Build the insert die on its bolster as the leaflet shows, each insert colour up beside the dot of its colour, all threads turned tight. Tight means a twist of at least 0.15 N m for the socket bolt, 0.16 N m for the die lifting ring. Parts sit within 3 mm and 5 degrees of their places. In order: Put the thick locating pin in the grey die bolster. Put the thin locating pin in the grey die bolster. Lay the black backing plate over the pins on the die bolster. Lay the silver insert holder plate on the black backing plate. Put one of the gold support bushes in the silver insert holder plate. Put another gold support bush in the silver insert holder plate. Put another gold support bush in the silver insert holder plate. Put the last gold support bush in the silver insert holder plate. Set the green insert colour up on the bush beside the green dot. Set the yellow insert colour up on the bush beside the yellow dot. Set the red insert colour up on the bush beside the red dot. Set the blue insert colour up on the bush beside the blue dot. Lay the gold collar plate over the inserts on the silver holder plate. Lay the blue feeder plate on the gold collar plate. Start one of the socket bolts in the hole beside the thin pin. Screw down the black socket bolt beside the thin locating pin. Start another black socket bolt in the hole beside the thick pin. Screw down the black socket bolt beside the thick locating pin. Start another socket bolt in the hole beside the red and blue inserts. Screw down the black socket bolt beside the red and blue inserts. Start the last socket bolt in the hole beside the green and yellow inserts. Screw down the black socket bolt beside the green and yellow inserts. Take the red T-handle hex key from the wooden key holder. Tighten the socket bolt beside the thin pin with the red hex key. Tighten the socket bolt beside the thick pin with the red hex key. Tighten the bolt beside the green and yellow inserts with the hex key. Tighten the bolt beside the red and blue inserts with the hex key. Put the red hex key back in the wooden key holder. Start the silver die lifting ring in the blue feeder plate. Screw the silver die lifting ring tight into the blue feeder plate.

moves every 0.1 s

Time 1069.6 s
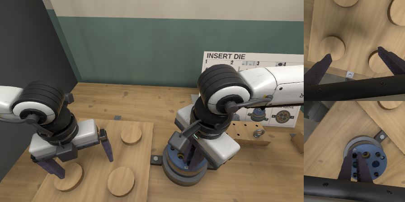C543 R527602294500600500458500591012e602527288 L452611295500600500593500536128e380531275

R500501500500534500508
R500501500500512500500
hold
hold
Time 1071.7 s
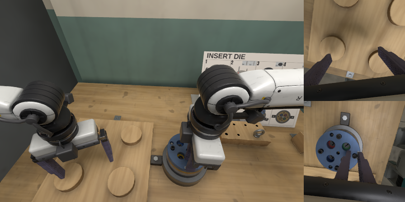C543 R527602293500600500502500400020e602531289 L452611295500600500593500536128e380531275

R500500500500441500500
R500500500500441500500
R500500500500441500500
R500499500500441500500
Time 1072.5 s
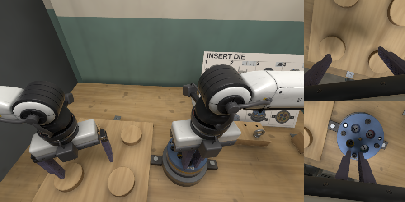C543 R527602293500600500597500524020e602533288 L452611295500600500593500536128e380531275

R500500500500441499500e499498501
R500500500500441500500
R500500500500441500500
R500500500500445500480
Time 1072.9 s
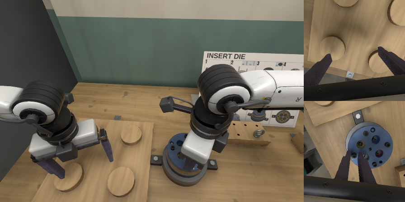C543 R527602293500600500543500590020e602534289 L452611295500600500593500536128e380531275

R500500500500466500500
R500500500500488500500
hold
hold
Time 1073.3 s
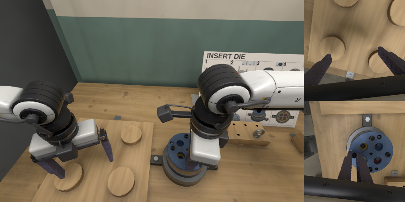C543 R527602293500600500524500597012e602534289 L452611295500600500593500536128e380531275

hold
R500500500500504500500
R500500500500525500500
R500500500500547500500e499497500
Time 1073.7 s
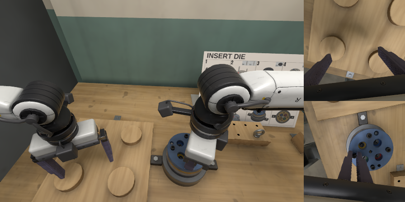C543 R527602293500600500548500588012e602534289 L452611295500600500593500536128e380531275

R500500500500557500500
R500500500500559500500
R500500500500559500500e499496500
R500500500500559500500
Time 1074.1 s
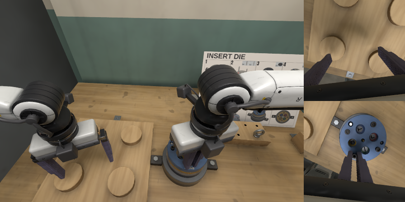C543 R527602293500600500598500519012e602533289 L452611295500600500593500536128e380531275

R500500500500559500500
R500500500500559500500
R500500500500559500500e499495500
R500500500500559500500
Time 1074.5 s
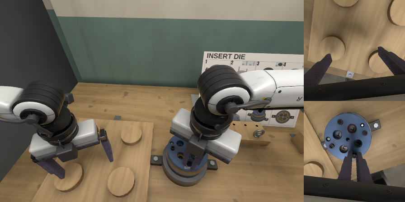C543 R527602293500600500576500435012e602532288 L452611295500600500593500536128e380531275

R500500500500559500500
R500500500500559500500
R500500500500560500500
R500500500500560500500e499496500
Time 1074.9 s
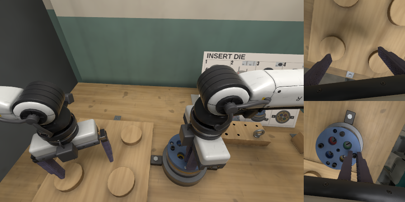C543 R527602293500600500497500400012e602532289 L452611295500600500593500536128e380531275

R500500500500559500500
R500500500500559500500
R500500500500559500500
R500500500500559500500e501494499
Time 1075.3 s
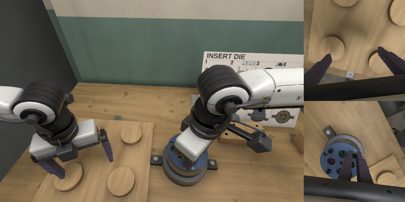C543 R527602293500600500420500440012e602530289 L452611295500600500593500536128e380531275

R500500500500559500500
R500500500500559500500
R500500500500559500500
R500500500500559500500
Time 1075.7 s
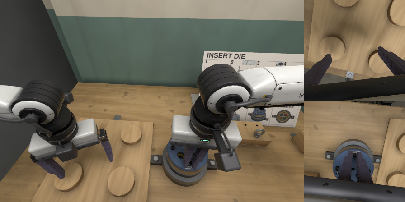C543 R527602293500600500403500524012e601528288 L452610295500600500593500536128e380531275

R500500500500560500500
R500500500500560500500e499496500
R500500500500559500500
R500500500500555500510
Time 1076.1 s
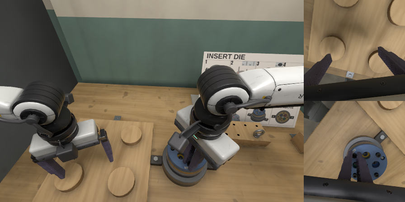C543 R527603293500600500458500591012e602528288 L452611295500600500593500536128e380531275

R500500500500534500508
R500500500500512500500
hold
hold
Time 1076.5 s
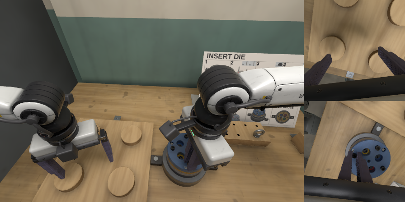C543 R527602293500600500477500597012e602528288 L452611295500600500593500536128e380531275

hold
hold
hold
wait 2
R500500500500475500500e499498500
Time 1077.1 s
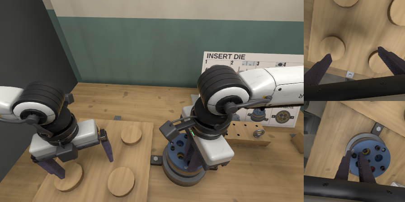C543 R527602293500600500477500597020e602528288 L452611295500600500593500536128e380531275

R500500500500451500500
R500500500500442500500
R500500500500441500500
R500500500500441500500
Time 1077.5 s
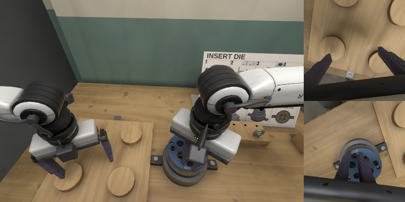C543 R527602293500600500414500551020e601529288 L452611295500600500593500536128e380531275

R500500501500441500500e501501500
R500500501500440500500
R500500500500440500500
R500500500500441500500
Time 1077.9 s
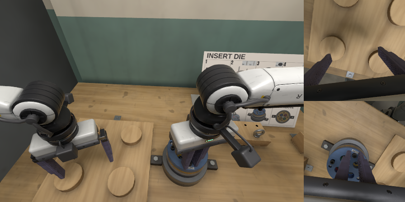C543 R527602294501600500407500464020e601530289 L452611295500600500593500536128e380531275

R500500500500441501500e501500499
R500500500500441501500
R500499500500441500500
R500500500500441500500
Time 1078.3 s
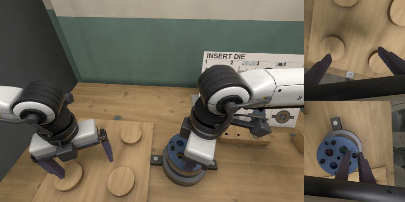C543 R527602294500600500469500405020e602531288 L452611295500600500593500536128e380531275

R500500500500441500500
R500500500500441500500
R500500500500441500500e500500500
R500500500500441500500
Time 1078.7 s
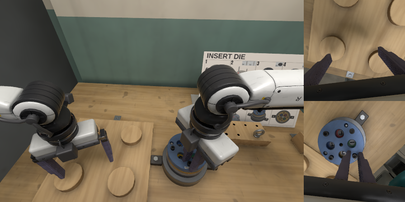C543 R527602294500600500555500416020e602532289 L452611295500600500593500536128e380531275

R500500500500440500500
R500500500500440500500
R501500500500441500500e499501500
R500500500500441500500
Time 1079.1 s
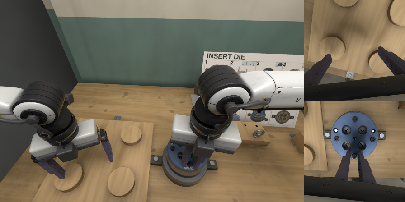C543 R527603294500600500600500491020e602533288 L452611295500600500593500536128e380531275

R500500500500441500500
R500500500500441500500
R500500500500441500500e500499500
R500500500500441500500
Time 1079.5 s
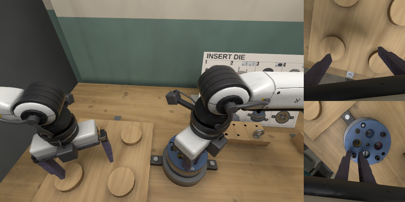C543 R527602293500600500570500572020e602534288 L452611295500600500593500536128e380531275

R500500500500445500480
R500500500500465500500
hold
hold
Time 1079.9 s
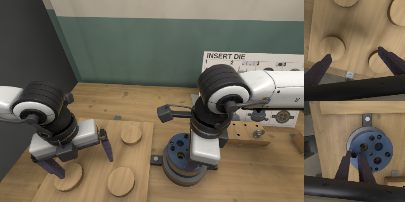C543 R527602294500600499524501597020e602534289 L452611295500600500593500536128e380531275

hold
hold
R500500500501504500500
R500500500501525500500
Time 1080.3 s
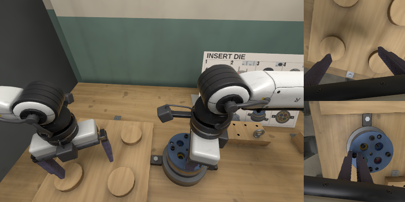C543 R527602293500600499524501597012e602534289 L452611295500600500593500536128e380531275

R500500500500547500500
R500500500500557500500e499495500
R500500500500559500500
R500500500500559500500
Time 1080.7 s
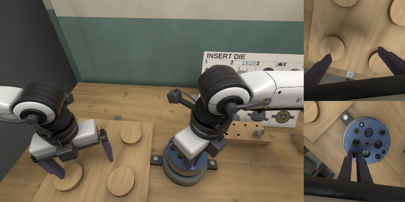C543 R527602293500600500587500550012e602533289 L452611295500600500593500536128e380531275

R500500501500559500500
R500500501500559500500
R500500501500559500500e500496500
R501500501500559500500
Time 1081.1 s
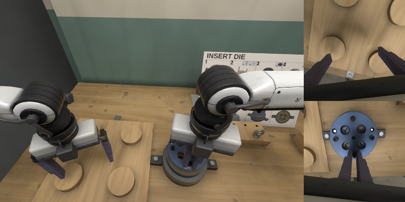C543 R527603293500600500593500464012e602533289 L452611295500600500593500536128e380531275

R501500501500559500500
R501500501500560500500
R501500501500560500500e501496499
R501500500500559500500
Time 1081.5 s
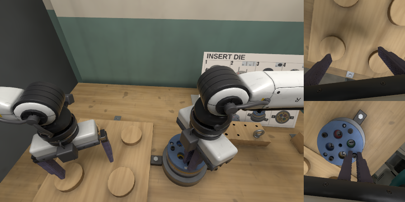C543 R527602293500600500530500405012e602532289 L452611295500600500593500536128e380531275

R501500500500559500500
R501500500500559500500
R501500500500559500500e498496500
R501500500500560499500
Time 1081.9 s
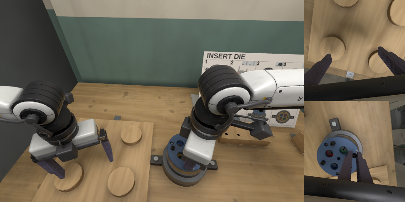C543 R527602293499600500454500411012e602531288 L452611295500600500593500536128e380531275

R501500500500560499500
R501500500500559500500e500495499
R501500500500559500500
R501500500500559500500
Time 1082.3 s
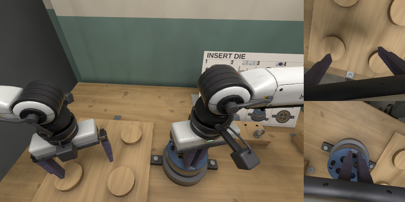C543 R527602294500600500400500491012e602529288 L452611295500600500593500536128e380531275

R501500500500559500500
R500500500500559500500
R500500500500559500500e499494500
R500500500500559500500
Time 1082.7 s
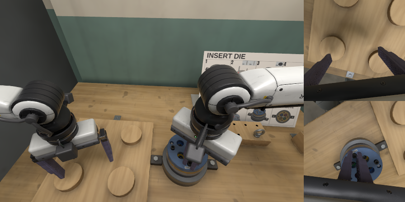C543 R527602293500600500431500572012e602528288 L452611295500600500593500536128e380531275

R500500500500555500510
R500500500500535500508
hold
R500500500500502500500
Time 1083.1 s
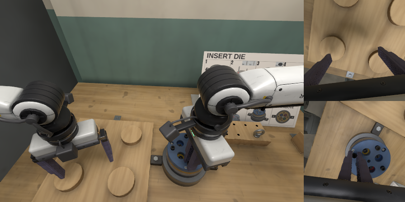C543 R527602293500600500477500597018e601527288 L452611295500600500593500536128e380531275

hold
hold
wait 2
R500500500500475500500
R500500500500450500500
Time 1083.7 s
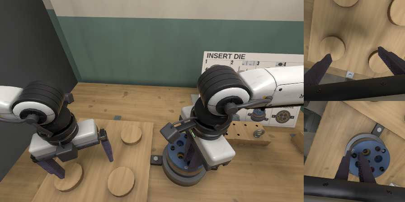C543 R527602293500600500463500593020e602527288 L452611295500600500593500536128e380531275

R500500500500441500500e500501500
R500500500500441500500
R500499500500441500500
R500500500500441500500
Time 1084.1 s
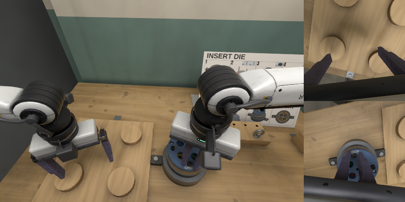C543 R527602293500600500405500530020e602529288 L452611295500600500593500536128e380531275

R500500501500441500500
R500500500500441500500e500501500
R500500500500441500500
R500500500500441500500
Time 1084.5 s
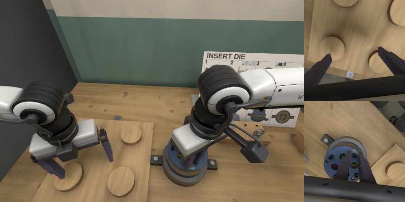C543 R527602293500600500417500445020e602530288 L452611295500600500593500536128e380531275

R500500500500441500500
R500500500500440500500e500500500
R500500500500440500500
R500500500500441500500
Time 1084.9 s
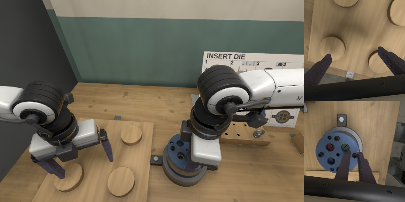C543 R527602294500600500492500400020e602531288 L452611295500600500593500536128e380531275

R500500500500441500500
R500500500500441500500
R500500500500441500500e500501500
R500500500500441500500
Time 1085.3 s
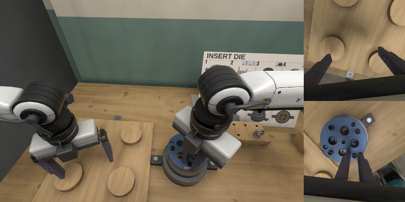C543 R527603293500600500572500431020e602533288 L452611295500600500593500536128e380531275

R500500500500441500500
R501500500500441500500
R500500500500441500500e499499500
R500500500500441500500
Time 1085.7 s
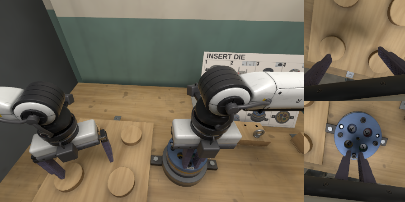C543 R527602293499600500599501513020e602533288 L452611295500600500593500536128e380531275

R500499500500441500500
R500499500500441500500
R500500500500440500500
R500500500500444500480e500500500
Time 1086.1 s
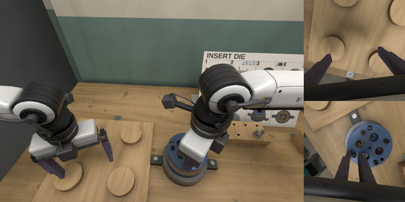C543 R527602293499600499552501586020e602534288 L452611295500600500593500536128e380531275

R500500500501466500500
R500500500501488499500
hold
hold
